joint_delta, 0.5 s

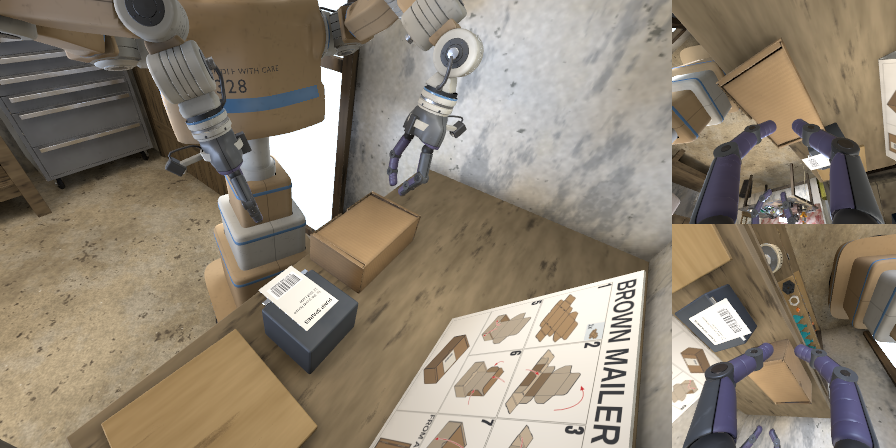R joints 116 26 -103 101 -66 13 -6, 450 -133 996, 20 25 -95, -98 12 -17, 24, tips 0 -21 146, 0 20 147. L joints 121 1 -136 52 -55 59 -36, 518 140 1021, -3 -23 -97, 99 -12 0, 18, tips 0 18 146, 0 -17 147. Torso joints 473. Base. Camera 901 -242 1357, -64 41 -65, 49 87 7

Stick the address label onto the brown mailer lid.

R455574533521544484584500t500500500i500500500 L507582617613441343626501t500500500i500500500 B500500500
